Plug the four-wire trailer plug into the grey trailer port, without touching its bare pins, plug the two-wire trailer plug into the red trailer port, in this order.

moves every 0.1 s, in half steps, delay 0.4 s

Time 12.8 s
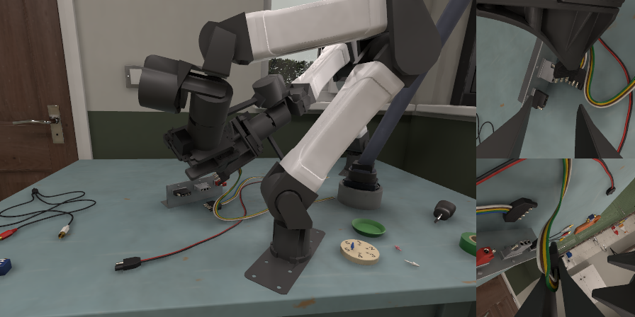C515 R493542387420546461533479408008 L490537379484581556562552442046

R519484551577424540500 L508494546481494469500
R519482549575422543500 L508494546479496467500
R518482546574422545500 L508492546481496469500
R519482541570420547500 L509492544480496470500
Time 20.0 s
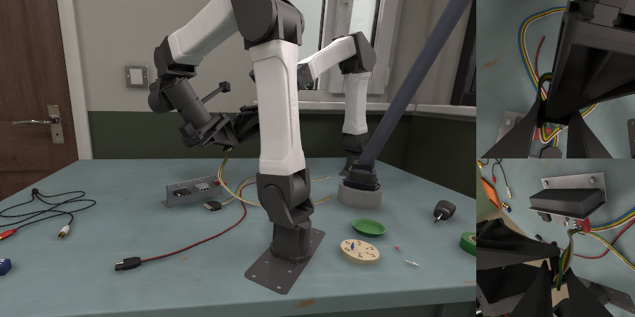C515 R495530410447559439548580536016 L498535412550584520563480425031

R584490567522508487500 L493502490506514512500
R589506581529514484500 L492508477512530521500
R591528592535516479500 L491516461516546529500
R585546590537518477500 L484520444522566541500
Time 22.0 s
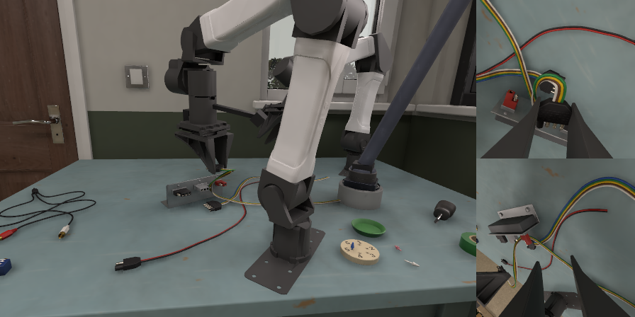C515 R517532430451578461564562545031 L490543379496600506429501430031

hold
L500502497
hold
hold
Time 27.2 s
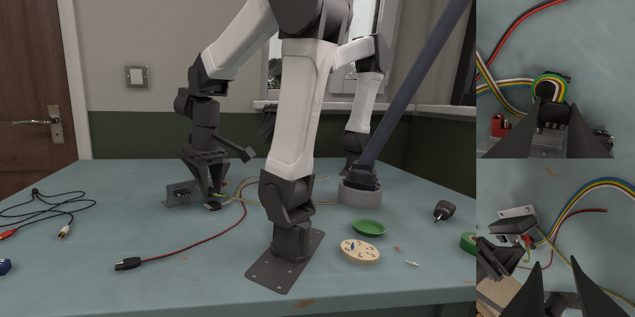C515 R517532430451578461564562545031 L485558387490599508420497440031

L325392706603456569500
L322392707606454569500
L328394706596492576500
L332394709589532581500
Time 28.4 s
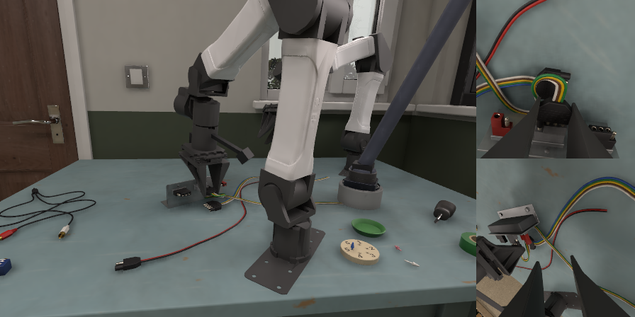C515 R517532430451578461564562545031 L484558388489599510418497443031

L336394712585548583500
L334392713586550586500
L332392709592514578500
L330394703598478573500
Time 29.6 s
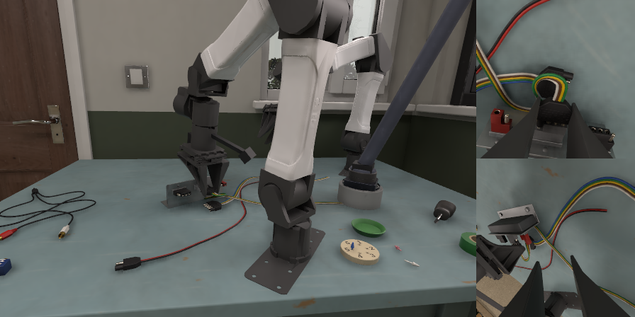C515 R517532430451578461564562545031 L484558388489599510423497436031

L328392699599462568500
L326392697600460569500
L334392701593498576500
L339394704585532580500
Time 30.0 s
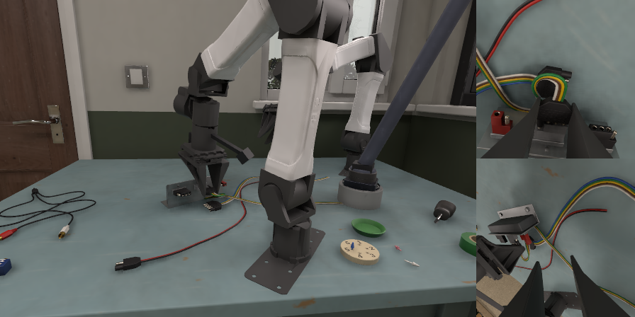C515 R517532430451578461564562545031 L484558389489599510419497442031

L337394703586528579500
L340398693587512574500
L371426658572502558500
L405456614549500541500
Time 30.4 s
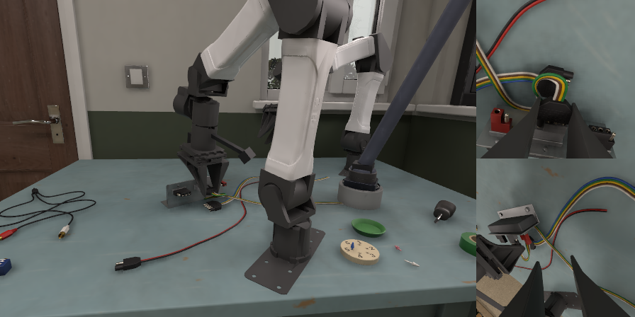C515 R517532430451578461564562545031 L484558389488599510422497437031

L448478564526500522500
L490496513505500504500
L522502474487500490500
L546502442475500479500
L550502435472500477500
hold
L548502441
hold
L541500451479500482500
L506498495497500498500
L467492545520500517500
L432476592539502531500
L400456632558502546500
L369426670575502560500
L343400702590506574500
L334390713593516579500
L333384719594528585500
L334384721591538585500
L334384721591542585500
L330384715595512580500
L327386710602480573500
L325384706605464570500
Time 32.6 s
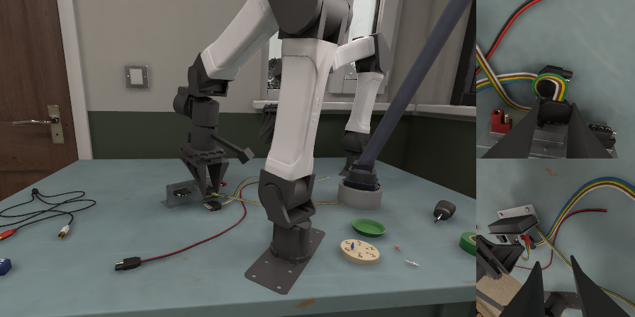C515 R517532430451578461564562545031 L484558389489599511420497440031

L324384708605460570500
L327384710599494578500
L332384717593530583500
L335384719590546587500
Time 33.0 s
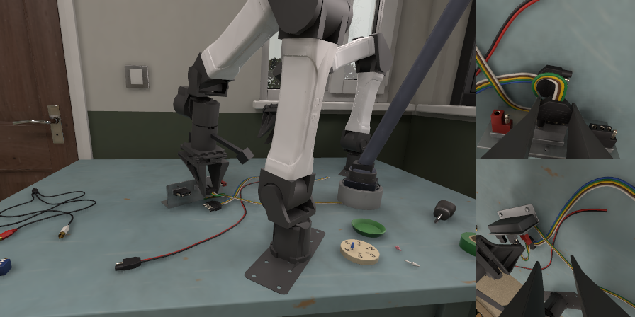C515 R517532430451578461564562545031 L484558389489599511420497441031

L334384718589548585500
L332386714595514580500
L326386707600480574500
L325384706604464572500
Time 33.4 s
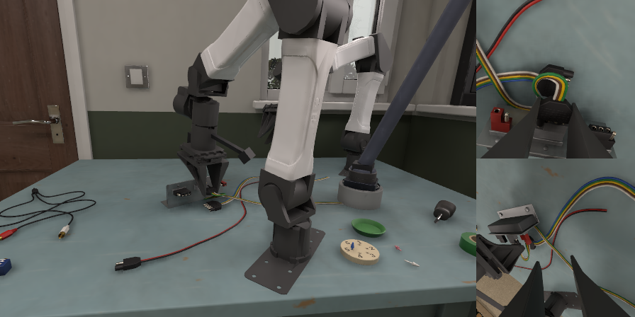C515 R517532430451578461564562545031 L484558389488599511421497438031

L323384705605462570500
L328384709597494577500
L333384715593530583500
L336384717589546585500
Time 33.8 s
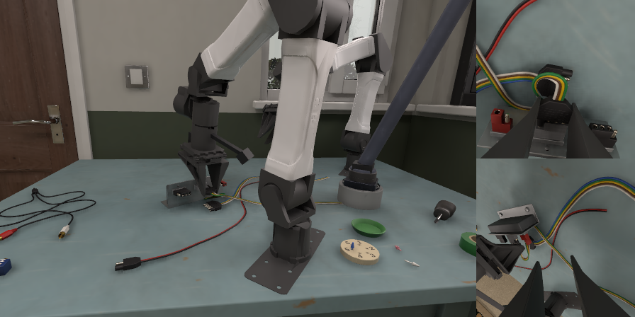C515 R517532430451578461564562545031 L484558389488599511420497440031

L335384716589548585500
L331384711595510580500
L328384706601478572500
L330386705600484574500
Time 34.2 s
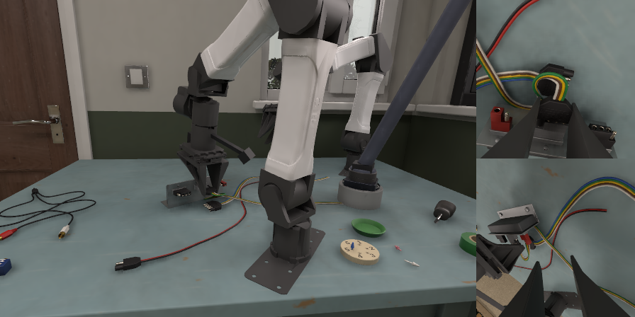C515 R517532430451578461564562545031 L484558389488599511420497440031

L337392700592496573500
L366420664575502560500
L401450621552504544500
L442472564529502524500
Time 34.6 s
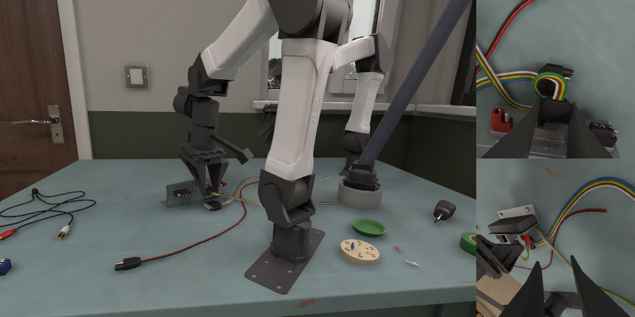C515 R517532430451578461564562545031 L483558389488599511420497440031

L486488512507502508500
L519496471490500493500
L546500442476500482500
L549500437475500479500
L549500437
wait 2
L505494494498502499500
L465484544520502517500
L427466592541502533500
L392446636560502550500
L360414672580502564500
L332388704594506577500
L327382710595516583500
L330380713593528583500
L332382714590538587500
L333382715590540587500
L332382709595510580500
L328384706600480574500
L324384703602464571500
L323382705605462570500
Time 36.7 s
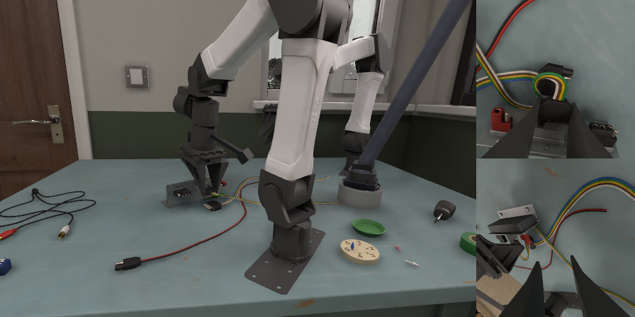C515 R517532430451578461564562545031 L483558389488599512419497441031

L328382709597494577500
L333382715593528583500
L335382716589544585500
L335382716587546587500
L331384711593512579500
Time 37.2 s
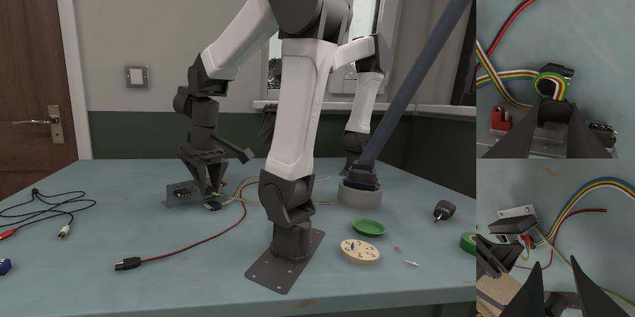C515 R517532430451578461564562545031 L483558389488599511422497437031

L328384706601478572500
L326382705603462569500
L326382705603460569500
L330382710597494577500
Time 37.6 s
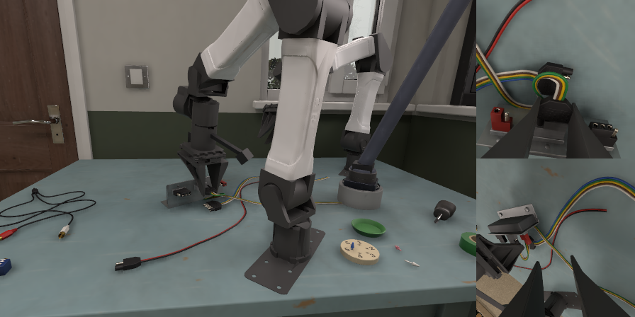C515 R517532430451578461564562545031 L483558390488599512419497441031

L334382713590530584500
L338382716587546587500
L336382715587548587500
L335384709593514579500
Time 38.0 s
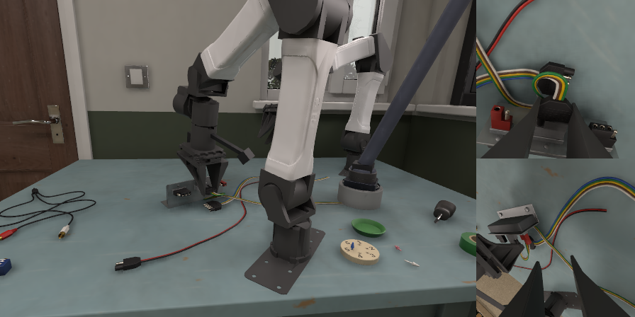C515 R517532430451578461564562545031 L483558389487599511423497436031

L330384705598480573500
L327384703603464569500
L327382703603462569500
L329382707597494577500
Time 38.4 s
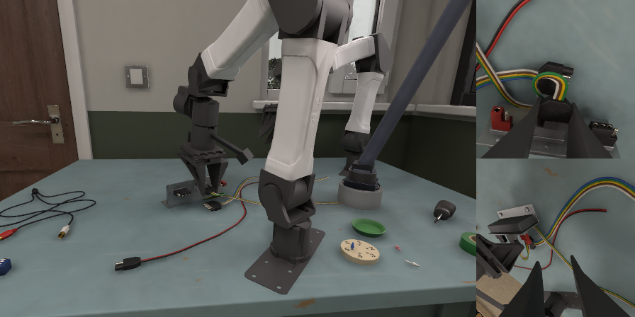C515 R517532430451578461564562545031 L483558390488599512419497441031

L334380713591530582500
L336380715589546585500
L336380715587548587500
L332382709593510579500
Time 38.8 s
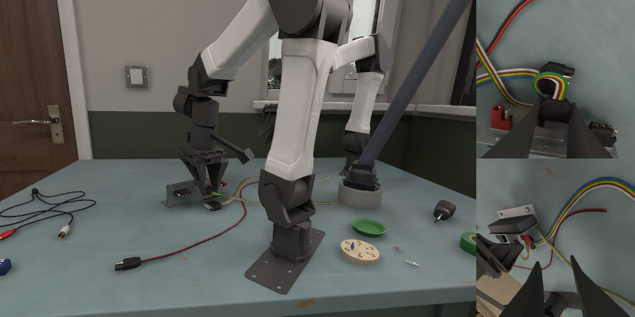C515 R517532430451578461564562545031 L483558390487599511423497436031

L329382704601478572500
L329382707600484574500
L336386702594496575500
L363414668575504563500
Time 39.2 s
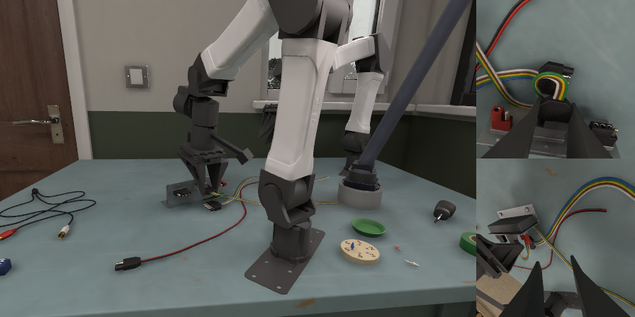C515 R517532430451578461564562545031 L483558390488599512419497441031

L398444621555504546500
L443472567531504525500
L488492513508502506500
L522500474490502493500
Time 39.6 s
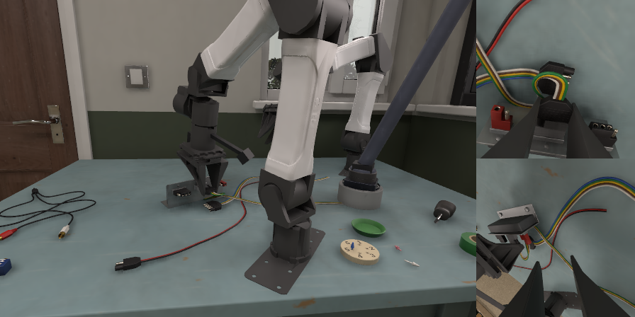C515 R517532430451578461564562545031 L484558388489599510421497439031

L548504446476502482500
L552504439475502479500
hold
hold
L527502470487500490515
L508502493497500498500
L503502500500500500500
L493500510
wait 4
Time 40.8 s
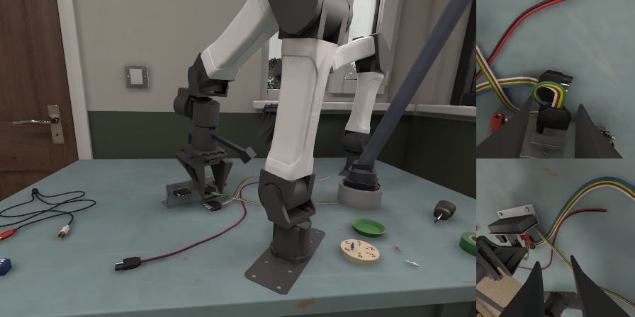C515 R517532430451578461564562545031 L485558387491599508421498439046

L502492501
L508482496500500500500
L513472490498500499500
L516460485495498496500
L512444477497492498500
L503432470499482502497
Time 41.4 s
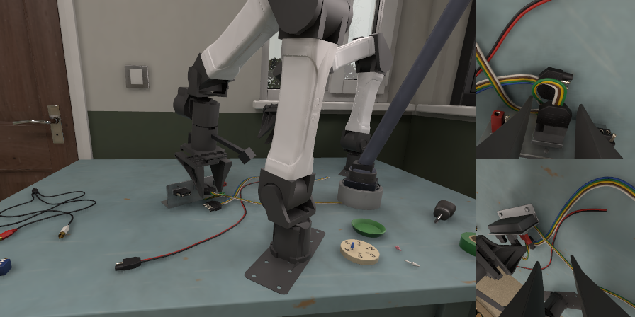C515 R517532430451578461564562545031 L485558388490599509421497439046

L483432453501464506500
L464440431504446508500
L443468403503422510500
L427496376503404510494
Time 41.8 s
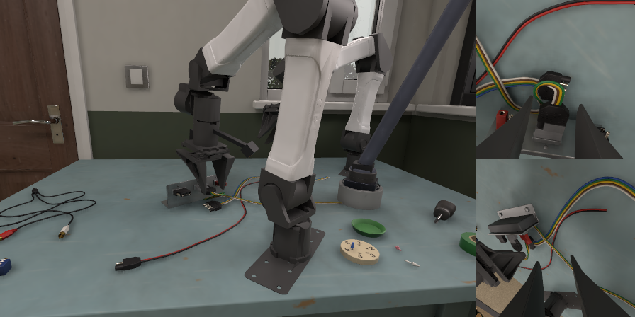C515 R517532430451578461564562545031 L487553385491599507422498437043

L410512356503390510500
L399522343500382510500
L399526341498384509500
L404528347500390507496
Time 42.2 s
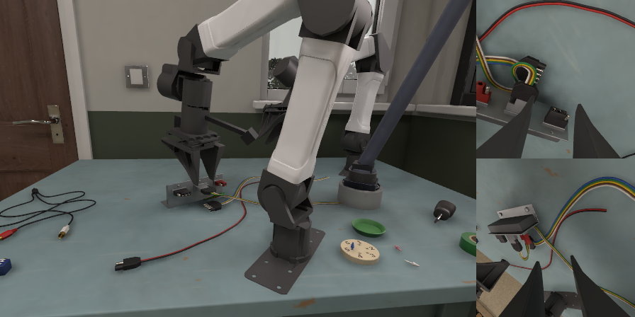C515 R517532430451578461564562545031 L481547376486599507441497420037

L414530364498406509500
L425530387497424510500
L458540422499450504500
L489548454500470497500
